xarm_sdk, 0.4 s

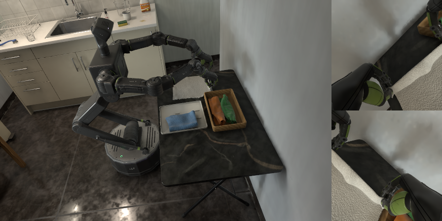R 689 -101 67, 0 0 -100, 98 17 0, 0, tips 16 40 123, 25 55 126, 6 55 124, -10 43 56, -22 42 51. L 689 111 65, -1 0 -100, -99 13 1, 1, tips 17 -39 123, 24 -55 125, 7 -55 124, -10 -43 56, -22 -42 51. Base. Camera 527 -1379 1029, -10 74 -66, 99 0 -15
right.set_servo_cartesian([688.9, -101.4, 66.8, 180.0, 0.1, 100.0])
right.set_gripper_position(0)
right.move_thumb(15.8, 40.4, 123.3)
right.move_index(24.6, 55.5, 125.7)
right.move_middle(5.9, 54.6, 124.4)
right.move_ring(-10.0, 42.8, 55.7)
right.move_little(-21.9, 42.0, 51.0)
left.set_servo_cartesian([689.3, 110.8, 65.0, 179.7, 0.1, -97.7])
left.set_gripper_position(12)
left.move_thumb(16.8, -38.8, 123.3)
left.move_index(24.1, -55.3, 125.2)
left.move_middle(6.7, -55.2, 124.3)
left.move_ring(-10.0, -43.2, 55.9)
left.move_little(-21.8, -41.5, 51.1)
base.move(0.0, 0.0, 0.0)

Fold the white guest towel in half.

right.set_servo_cartesian([700.7, -102.6, 54.7, 179.8, 0.2, 99.9])
right.move_thumb(16.8, 52.3, 119.0)
right.move_index(22.2, 47.6, 122.3)
right.move_middle(5.5, 48.7, 121.3)
right.move_ring(-10.1, 42.7, 55.9)
right.move_little(-21.6, 41.9, 51.0)
left.set_servo_cartesian([700.5, 111.3, 54.2, 180.0, 0.1, -97.6])
left.set_gripper_position(0)
left.move_thumb(16.1, -49.9, 119.0)
left.move_index(22.1, -48.1, 122.5)
left.move_middle(6.0, -49.8, 121.8)
left.move_ring(-10.1, -43.5, 55.7)
left.move_little(-21.4, -41.5, 51.2)
